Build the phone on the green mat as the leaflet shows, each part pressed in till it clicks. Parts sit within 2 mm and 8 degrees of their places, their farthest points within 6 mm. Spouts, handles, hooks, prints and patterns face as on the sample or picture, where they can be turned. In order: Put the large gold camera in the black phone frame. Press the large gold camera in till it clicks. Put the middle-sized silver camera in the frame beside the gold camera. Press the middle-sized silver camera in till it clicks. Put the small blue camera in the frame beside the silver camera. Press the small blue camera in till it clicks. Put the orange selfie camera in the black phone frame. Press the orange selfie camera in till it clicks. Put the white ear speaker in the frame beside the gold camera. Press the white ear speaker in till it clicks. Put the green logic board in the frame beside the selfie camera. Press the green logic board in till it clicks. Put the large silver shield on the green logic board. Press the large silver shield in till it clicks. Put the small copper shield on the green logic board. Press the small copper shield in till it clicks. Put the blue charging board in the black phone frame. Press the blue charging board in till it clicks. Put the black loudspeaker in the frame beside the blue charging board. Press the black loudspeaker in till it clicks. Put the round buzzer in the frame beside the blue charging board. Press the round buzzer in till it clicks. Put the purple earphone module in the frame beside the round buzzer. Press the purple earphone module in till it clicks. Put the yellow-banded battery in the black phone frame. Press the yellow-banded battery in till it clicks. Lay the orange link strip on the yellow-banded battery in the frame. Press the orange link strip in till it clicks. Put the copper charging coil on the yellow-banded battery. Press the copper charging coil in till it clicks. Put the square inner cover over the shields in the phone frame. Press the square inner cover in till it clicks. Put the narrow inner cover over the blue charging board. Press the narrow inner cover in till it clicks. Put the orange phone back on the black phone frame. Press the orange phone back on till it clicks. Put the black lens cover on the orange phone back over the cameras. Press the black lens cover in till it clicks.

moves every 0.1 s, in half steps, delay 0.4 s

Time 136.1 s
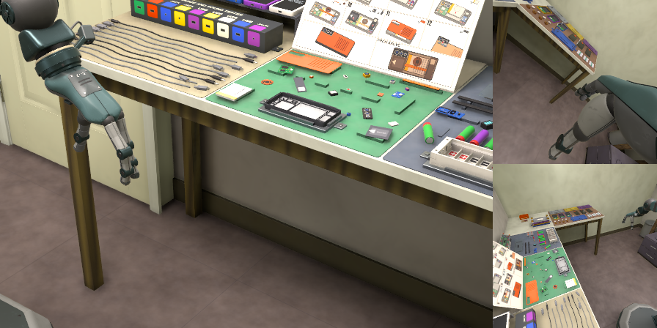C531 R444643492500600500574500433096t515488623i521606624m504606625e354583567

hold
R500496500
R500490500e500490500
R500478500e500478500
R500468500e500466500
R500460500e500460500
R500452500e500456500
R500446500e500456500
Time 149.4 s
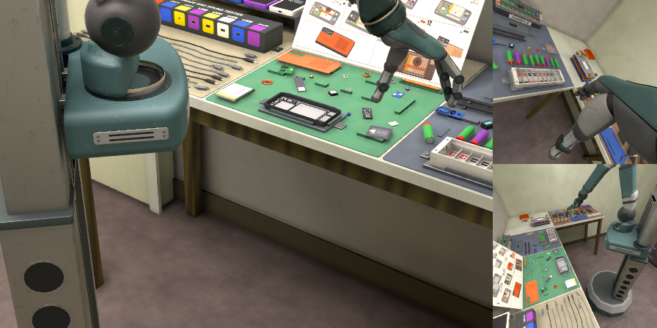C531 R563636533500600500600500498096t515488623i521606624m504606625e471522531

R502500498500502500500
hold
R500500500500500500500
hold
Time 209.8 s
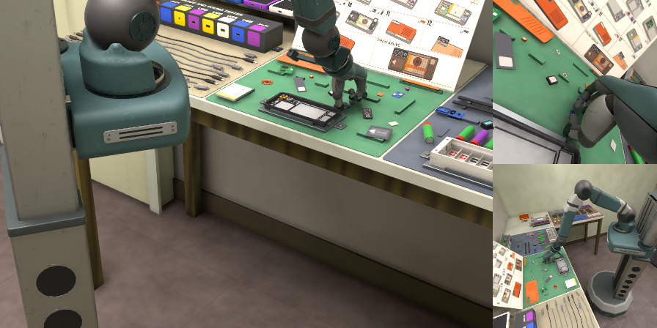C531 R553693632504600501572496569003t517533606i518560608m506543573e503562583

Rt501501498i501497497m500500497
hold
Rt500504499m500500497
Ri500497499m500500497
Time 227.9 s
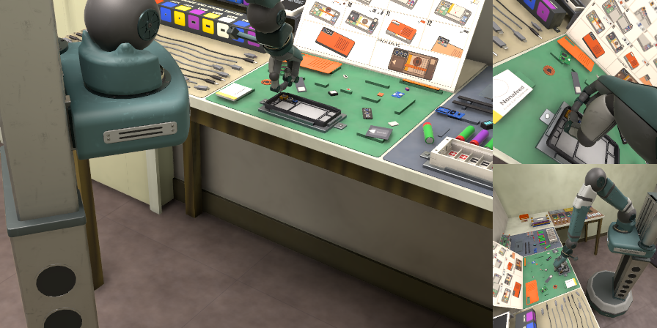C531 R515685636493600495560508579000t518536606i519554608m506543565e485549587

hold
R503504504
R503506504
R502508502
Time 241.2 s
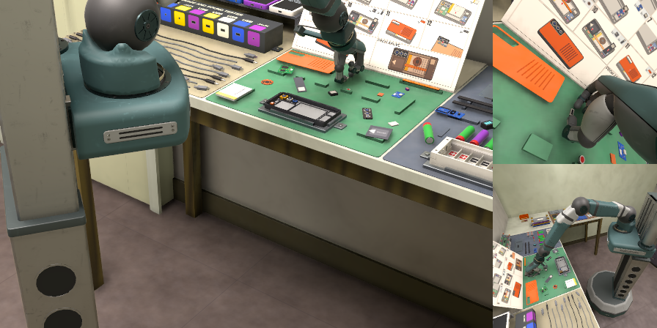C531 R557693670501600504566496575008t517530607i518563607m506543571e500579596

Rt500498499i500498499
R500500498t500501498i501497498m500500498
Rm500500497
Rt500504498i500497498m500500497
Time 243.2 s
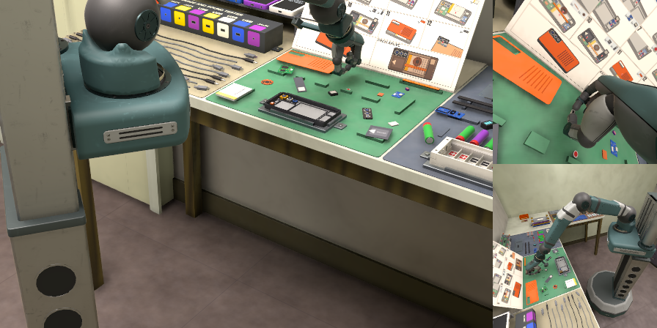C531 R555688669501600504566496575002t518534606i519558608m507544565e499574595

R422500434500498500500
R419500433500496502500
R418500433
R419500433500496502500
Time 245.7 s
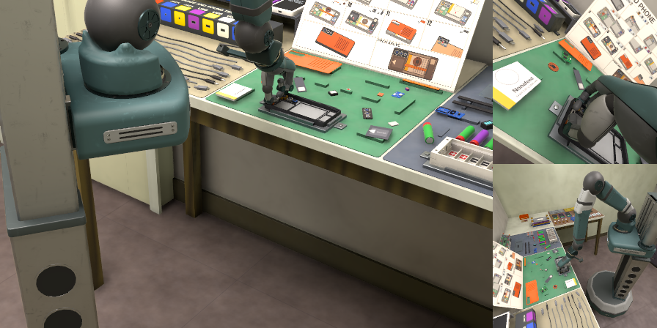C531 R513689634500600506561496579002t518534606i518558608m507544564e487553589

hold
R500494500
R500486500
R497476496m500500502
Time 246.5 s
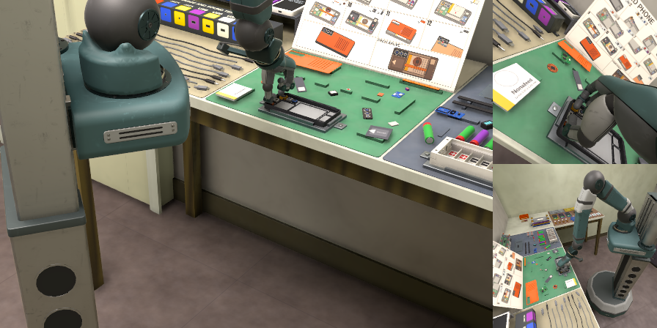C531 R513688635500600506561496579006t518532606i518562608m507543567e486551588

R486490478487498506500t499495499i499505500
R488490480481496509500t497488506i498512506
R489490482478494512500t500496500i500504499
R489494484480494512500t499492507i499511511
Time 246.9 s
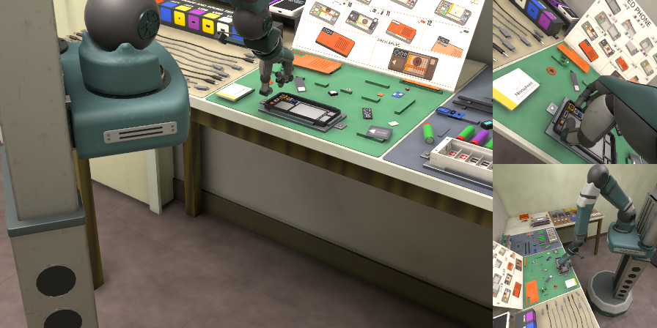C531 R511682632498600503561499580016t517525607i517569608m507543572e483546584

R489502486483496509500t501490512i500513514
R494504489t500487514
hold
Rt502496503i500500501
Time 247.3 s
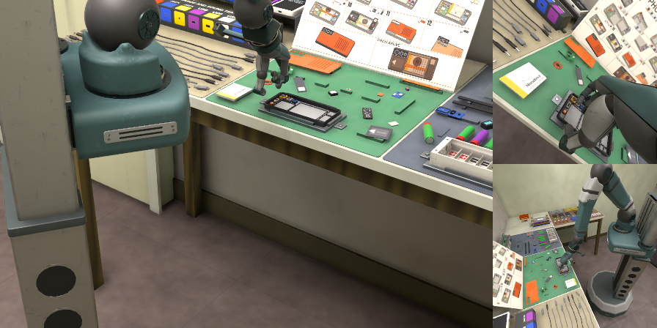C531 R508680627492599491558512581031t515515610i516579611m507543574e481542581

Rt501499500
Rt501500500
R500508500t498500500
R500518500
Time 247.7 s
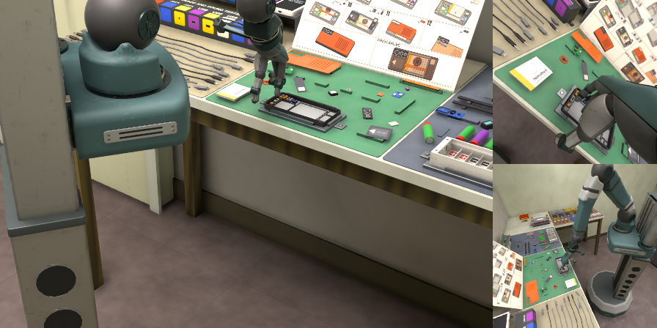C531 R507680624488598483556521580050t516503624i515592625m507543574e481541581

R500522502
R500520502
R498522498
R498526498i500503500
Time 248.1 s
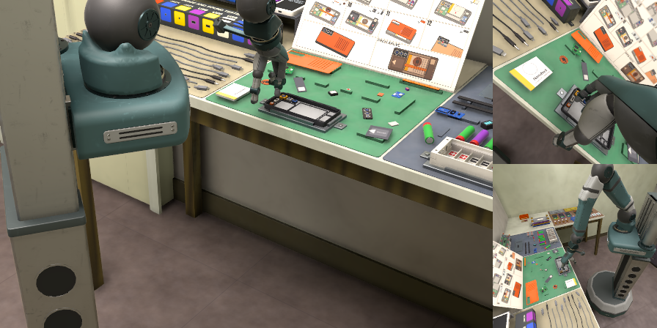C531 R507681625488598483556520580051t516502624i515592625m507543574e481542581

R497526496
Ri501506500
Ri501507500
Ri502508500
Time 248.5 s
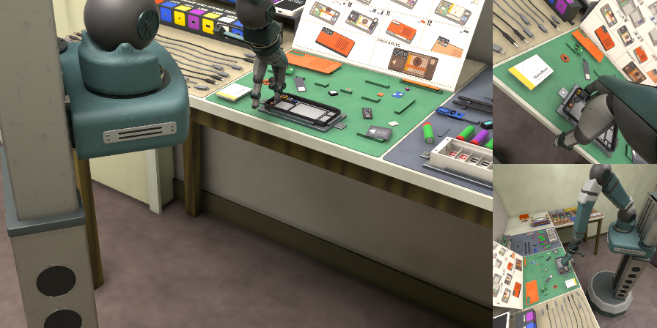C531 R507683625489598485556519581049t515502624i515589625m507543574e482544583

R497520494i502509500
R499504494i502510500
R500486500491498506500t500502499i501503497
R509478527494494501500t501507494i501490485
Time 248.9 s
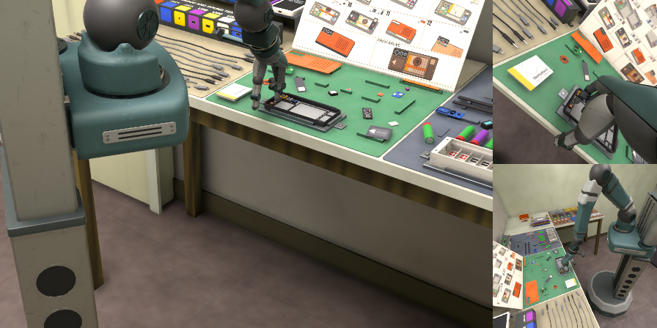C531 R507684626491599487556516581048t515502624i514587625m507543574e483544583

R515474554499488496500t501512485i500486484
R523482577505484491500t501511484i501490487
R528494591506482489500t499503491i500497494
R527500597506480489500t499500497i499501500
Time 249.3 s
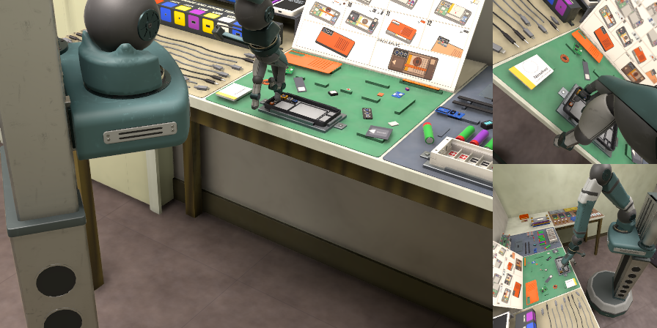C531 R507683625489598485556519581051t515503624i516593625m507543574e482543582

R527500599508480486500t500502500i500498500m500500499
R529498599510482486500t500502497i500499499m500501500
R529500599510482486500t500503499i500496498m500500499
R529504599510484486500t500508497i501492497m500500497
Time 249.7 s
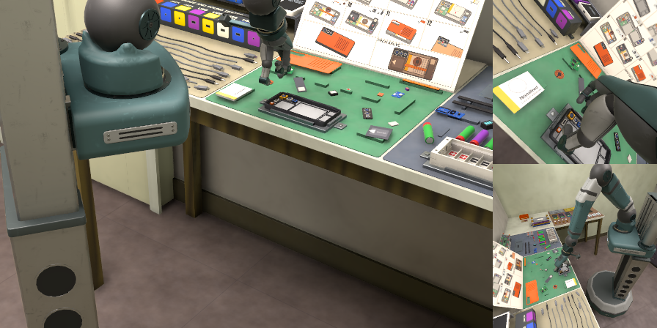C531 R512679639496599486548514587030t516515609i516577608m507543574e481545585

R526512595508484486500t500500499i500501500m500500501
R521534574507488491500
R512550549505494493500
R506540523
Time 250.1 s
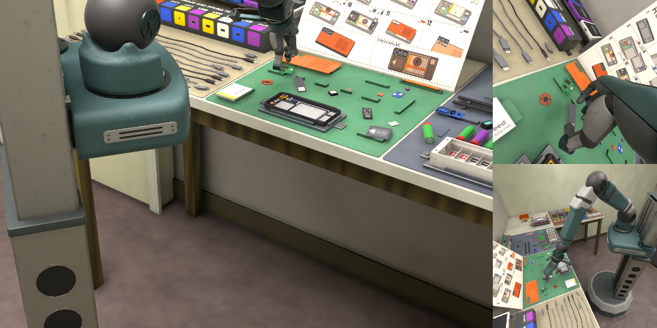C531 R519679660507599491537506593028t516517607i516576607m507544574e482553593

hold
hold
hold
R488512510500496500500
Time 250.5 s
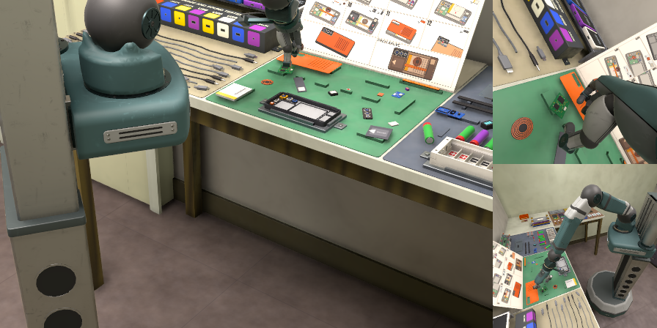C531 R524685676515599495529500596028t516518606i516577607m507543574e484565600

R475520520500494500500
R479522518
R491516508
R500512500
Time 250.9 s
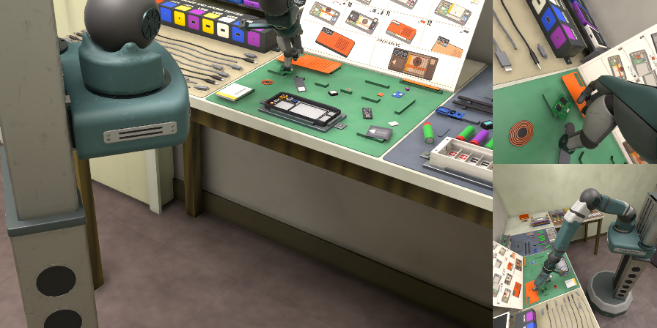C531 R524687677515599496529499596028t516517606i516577607m507544574e484567601

hold
hold
Rt501505500i501495500
hold
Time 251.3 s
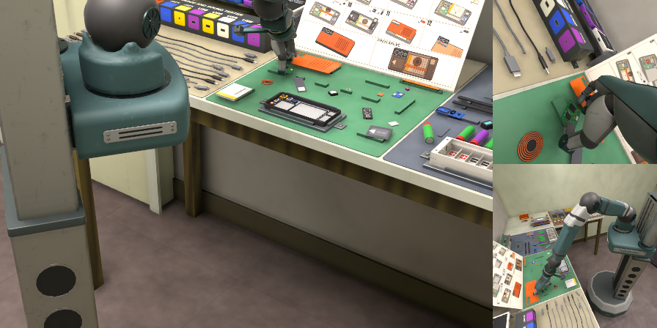C531 R520691680515599496526499597028t516517606i516577607m507544574e483571603

Ri500495500
Rt500501500i499500500
Ri500498499m500500499
Rt500502500i500496499m500500497
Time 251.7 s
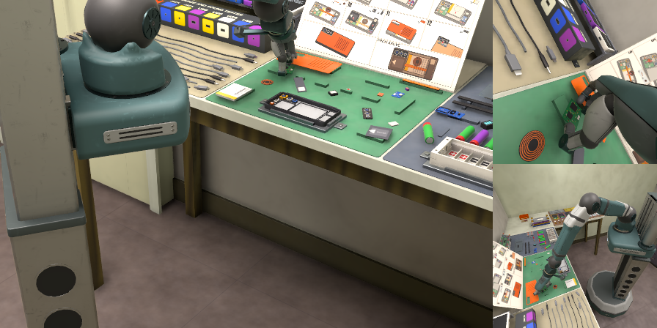C531 R520692680515599496526499596025t516519606i517574607m507544574e483571603

Rt500502499
Rt500503499m500500497
Rm500500497
Ri501496499m500500497
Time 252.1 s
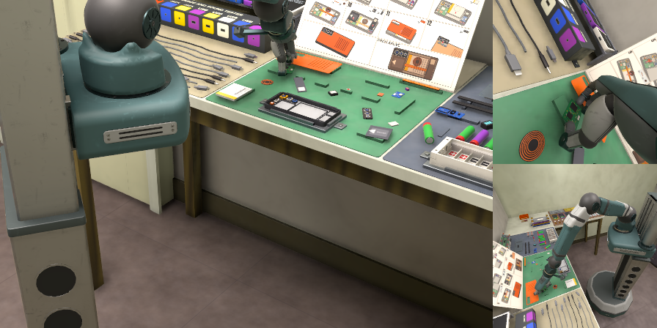C531 R520692680515599496526499596024t516520606i516573607m507544574e483571603

Rm500500497
R500502500500498498500
R500502500498488490500m500500497
R500502500497478482500t500502500
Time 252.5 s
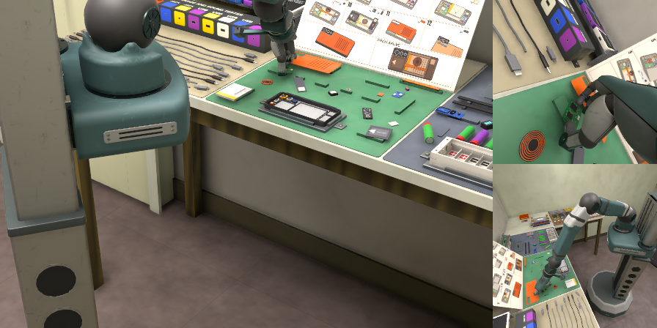C531 R520692680515599497526499596024t516520606i516573608m507544570e483571603

R498502498496472478500
R498502498496474478500
R498500498500482486500m500500501
R500494498
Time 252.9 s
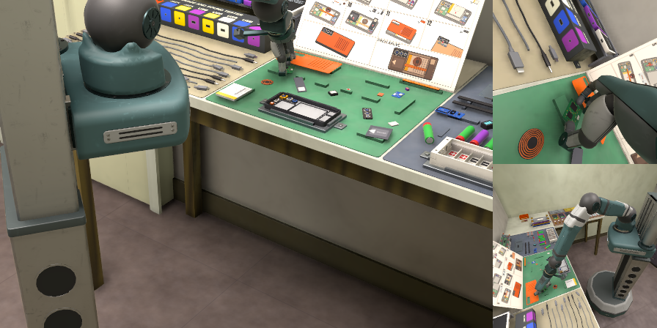C531 R521692680520598497521499598024t517520606i517573608m507544566e483571603

R501480494500498498500i500497499
R500470490
R501478492
R499492496
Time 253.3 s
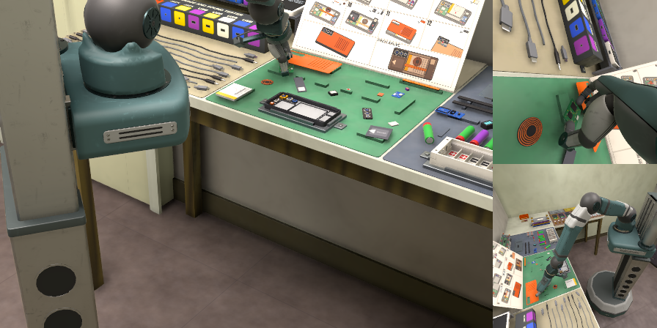C531 R521691680532595499506499600024t517520607i517573608m507544566e482570604

hold
hold
R499492470501510506500i501497499
R497488438500520512500t500503499i501496498
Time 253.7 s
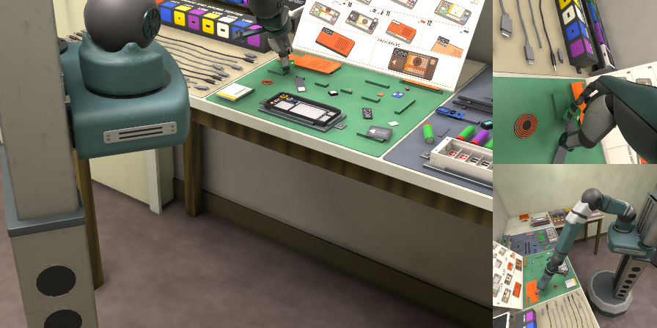C531 R521687678532595499506499600024t516520607i517573608m507544566e482567602

R495488414501526518500t500504499i501495499m500501499
R496494403501530520500
R495496401501532520500m500501498
R498498403499532518500
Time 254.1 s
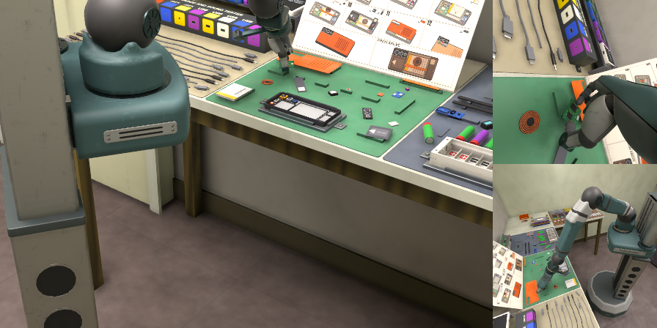C531 R520686675530596498510499599024t516520607i517573608m507544566e482565601

R498498405499532518500
R498496407501532518500
R499496409501534518500
R499500413501532516500
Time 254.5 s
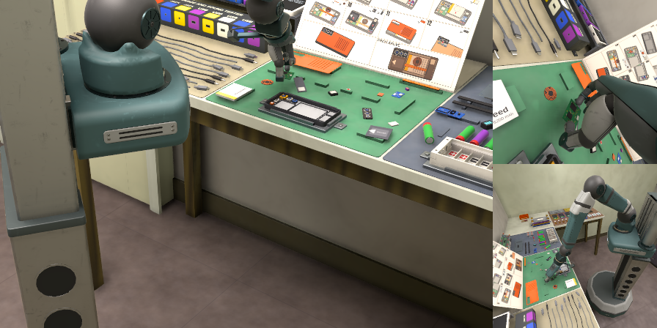C531 R518685655515599494531500595024t516520607i517573608m507545565e483556594

R501512433500524512500
R501522457499514506500
R501520480498506502500
hold
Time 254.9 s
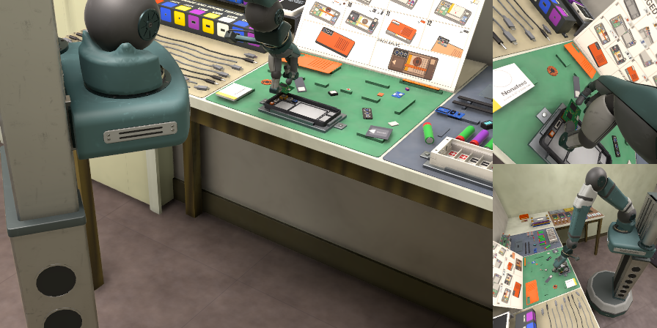C531 R517684636501600494553505585024t516520607i517573608m507545564e485549587

R502500498
hold
hold
R502504500
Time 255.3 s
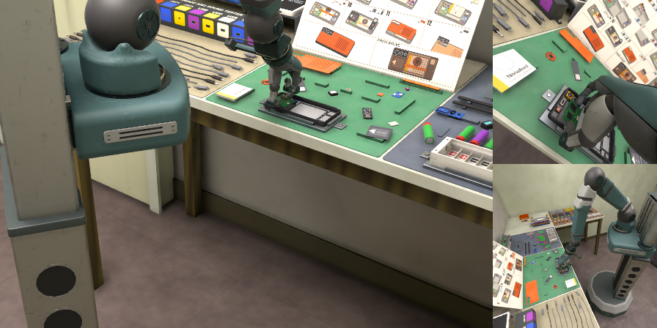C531 R516688628496600494560507580024t516520607i517573608m507545564e487549585

R502506500
R502506502
R500504502
R500502500
hold
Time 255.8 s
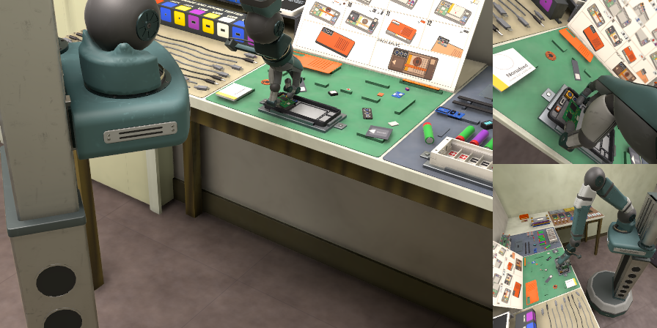C531 R516688628496600494560507580024t516520607i517573608m507545564e488549585

hold
Rt500502500i500497499
Rt499500500i500499500
Rt499498500i500502500
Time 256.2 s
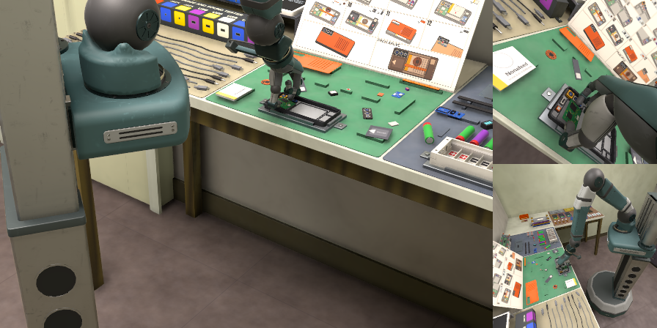C531 R517689628496600494560507580024t516520607i517573608m507545564e488550586

Rt498497500i500504500
hold
Rt499498500
R500498500
R500492500t500499500
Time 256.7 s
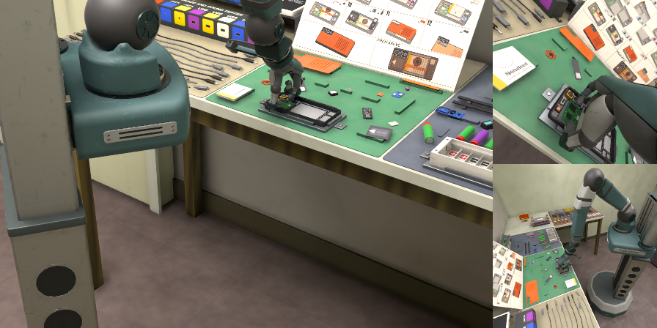C531 R517689628496600494560507580025t516519607i517573608m507545564e488550586

R497478496t502500500m500499502
R492464489498502502500t502501500m500499505
R484462478497502505500t500495506i498506506m500499507
R476470468491502508500m500500506
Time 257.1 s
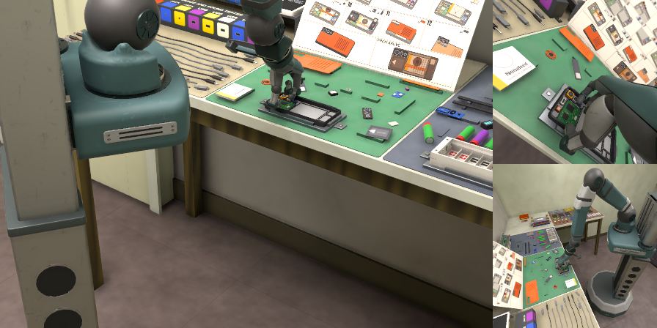C531 R517689628496600494560507580029t514516607i517576608m507545564e488550586

R474484464488502510500t500495506i499508509m500500504
R476496468486502511500t501493511i500507512m500500503
R484502476487500508500t499492511
R492502489493500505500t500494508i501502505
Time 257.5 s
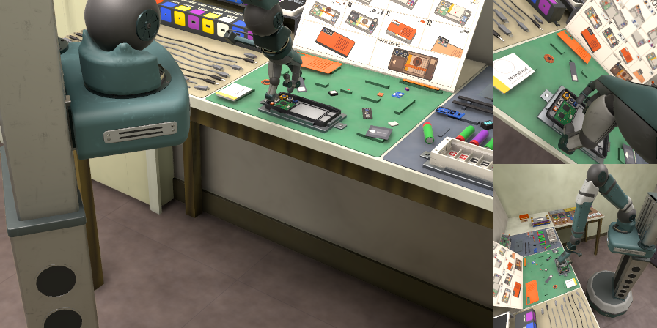C531 R515683626495600493560509579030t516516608i516578610m507544569e485545582

Rt501497503i500502501
R500500500t503498501
hold
R502504500t499499500i500501500
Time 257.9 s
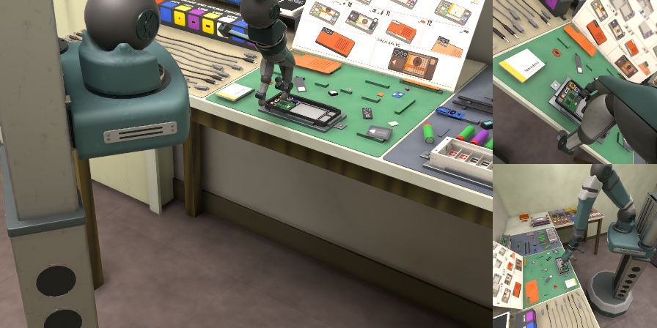C531 R510681619488598484560520577046t515506621i515589624m507544574e483541579

R502510500
R500516502
R500518500
R500516500
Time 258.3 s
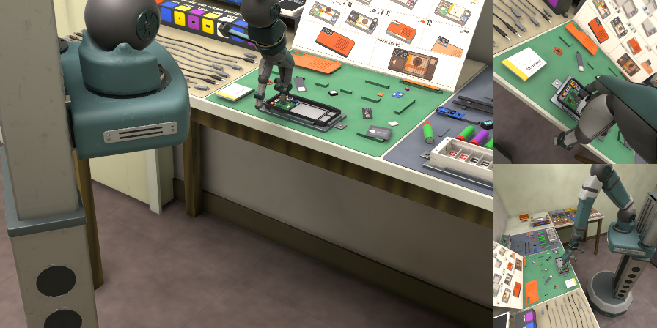C531 R509681619487598483560521577050t517502625i515591625m507544574e483541579

R500518498
R500522498
R499526496
R499528496i500504500
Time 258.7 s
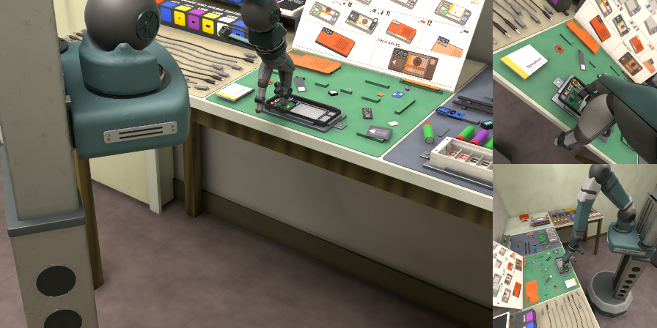C531 R510684619487598484560521577050t516502625i515591625m507544574e484543580

R497528494
Ri501507501
Ri501508501
Ri502509500
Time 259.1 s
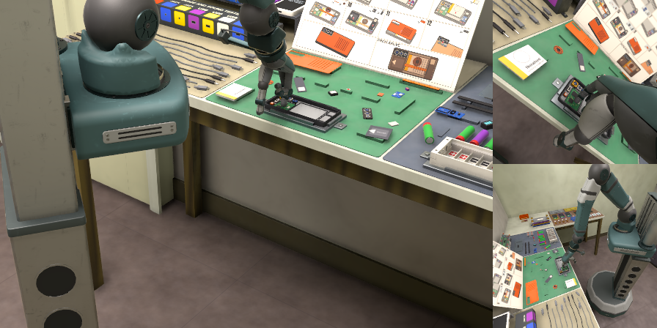C531 R510684620489598486560518578049t516502625i515588625m507544574e485544581

R499516494i502510499
R499496494i502511499
R509480494493504505500t500504497i500496491
R529472493499512504500t500509490i500489486
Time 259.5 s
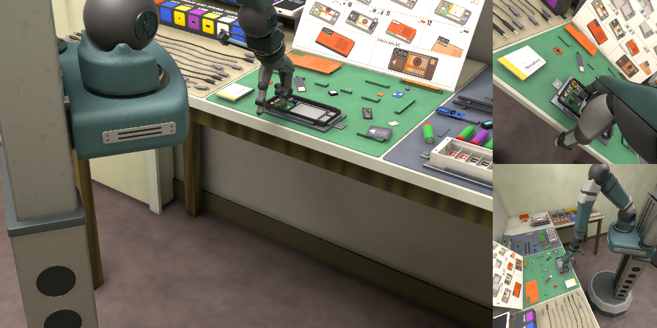C531 R510684620490599488561516578048t516502625i514587626m507544574e485544581

R547476490504520501500t500513483i500486483
R561490488508526501500t500510485i501490489
R569498486510528500500t501510491i502489496
R570500484510528498500t501510497i501490499
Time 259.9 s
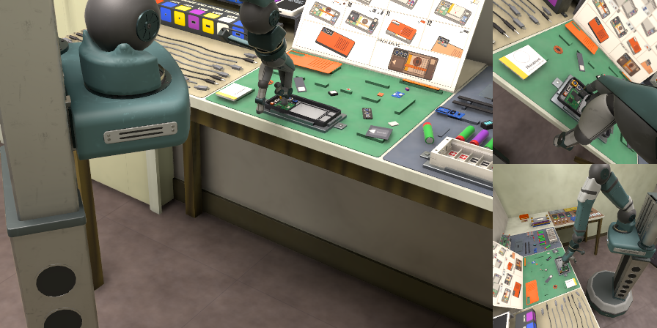C531 R510683619488598485561519577049t516503624i516592624m507544574e484542579

R572500484512528498500t501505499i501495500
R574500483512530498500i500496500
R574502483514530498500
R576502483514528498500t500501500
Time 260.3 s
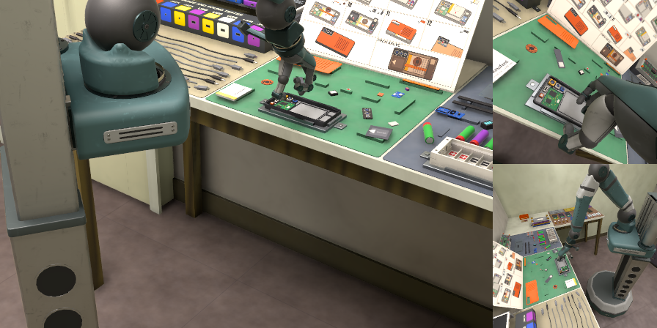C531 R521680617485599493573516566026t516518607i516574608m507544574e488542575

R578500483514528498500t500503500
R578500483513528496500t500502500
R580500480513528496500t500502499i501497499m500500499
R582500482515528495500t500502500i500500499m499500500
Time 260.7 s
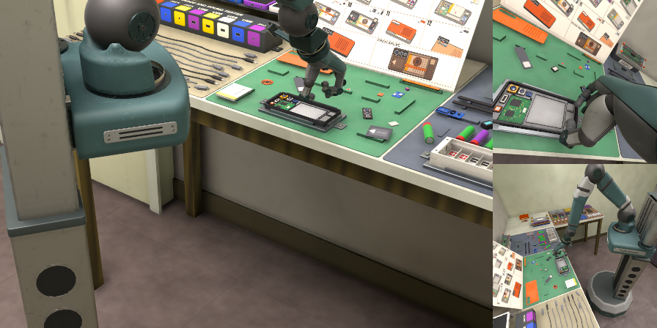C531 R536680615486599505586510551017t517523606i517567608m507544574e494544572

R582506482515526495500i500498499
R582514482513524496500i499501501m500500501
R572530484511520496500i500501501
R551548487508514497500
